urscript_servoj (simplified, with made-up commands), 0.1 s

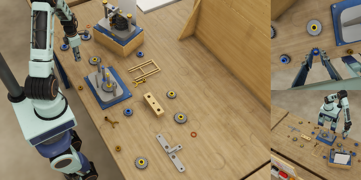R joints -55 41 2 109 -2 29 58, 290 385 84, 0 0 -100, 1 -100 0, 26. Torso joints 451. Base. Camera 22 -751 1301, 30 50 -81, 86 -51 0
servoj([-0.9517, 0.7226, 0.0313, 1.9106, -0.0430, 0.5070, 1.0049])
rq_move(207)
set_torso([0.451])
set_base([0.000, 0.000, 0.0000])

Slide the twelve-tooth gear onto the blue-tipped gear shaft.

servoj([-0.8627, 0.6201, 0.0523, 1.9693, -0.0441, 0.5612, 0.9176])
rq_move(254)
